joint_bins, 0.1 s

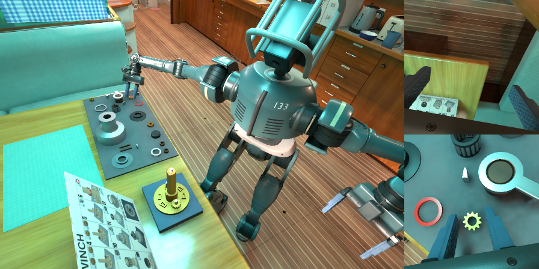R joints 131 122 -107 38 -83 92 -101, 91 -756 29, 54 20 -82, 35 -94 0, 37. L joints 90 100 -64 131 107 -90 4, 317 358 253, 29 -18 -94, 50 86 -1, 110. Torso joints 280. Base. Camera 751 174 772, -62 -39 -68, -60 80 9

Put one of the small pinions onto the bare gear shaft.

128 128 128 128 128 128 128 86 128 128 128 128 128 128 128 255 128 128 128 128
